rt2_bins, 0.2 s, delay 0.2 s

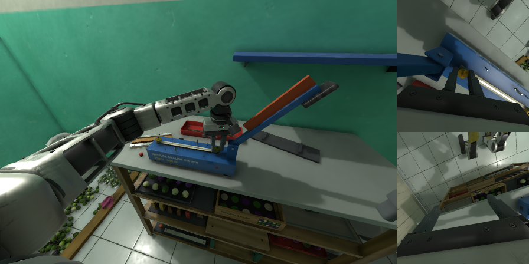R 319 -251 221, 0 0 -100, 0 100 0, 110. L 508 113 94, 0 -1 -100, -50 87 -1, 23. Base. Camera 122 34 426, 77 32 -56, 38 -93 0

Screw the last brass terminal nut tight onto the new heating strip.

0 128 128 128 128 128 128 0 128 128 128 128 128 53 255 128 128 128
